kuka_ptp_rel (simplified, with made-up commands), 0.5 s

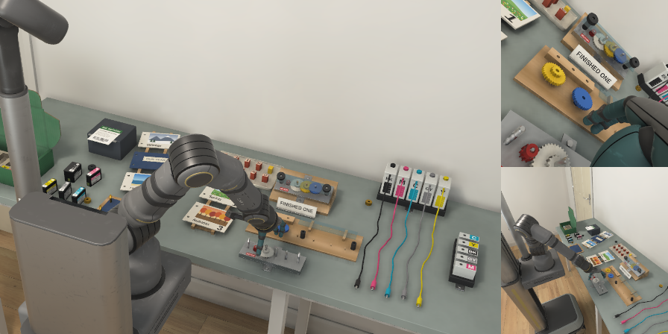R joints 103 30 55 132 15 1 -59, 354 -243 53, 0 0 -100, 97 -25 0, 81, tips 12 -10 103, 20 89 104, 5 89 105. Torso joints 534. Base. Camera -894 -551 1166, 79 24 -56, 33 -94 7

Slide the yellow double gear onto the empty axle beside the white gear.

PTP_REL {A1 -25.53, A2 -12.17, A3 -16.73, A4 0.02, A5 13.57, A6 -2.76, A7 12.53}
GRIP(56.5)
SET_thumb({thumb_x 0.2, thumb_y 12.3, thumb_z 1.0})
SET_index({index_x 0.8, index_y -12.4, index_z 1.2})
SET_middle({middle_x 0.1, middle_y -12.2, middle_z -0.1})
